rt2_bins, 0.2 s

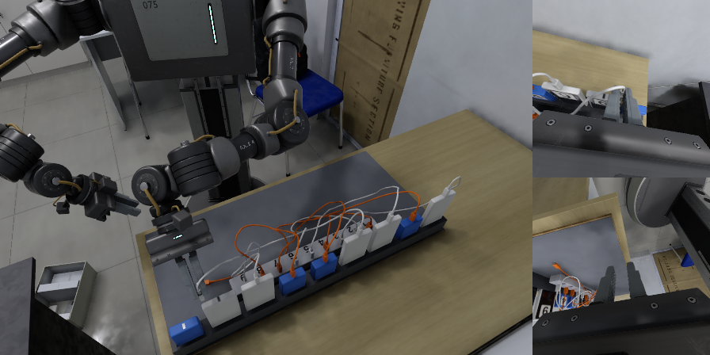R 451 -163 878, -21 54 -82, -93 -37 0, 20. L 720 44 957, 71 28 -64, 37 -93 0, 7. Base. Camera 975 181 1529, -68 0 -74, 6 100 -5

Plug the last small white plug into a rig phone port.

0 128 128 128 128 128 128 209 127 131 128 128 128 128 255 128 128 128
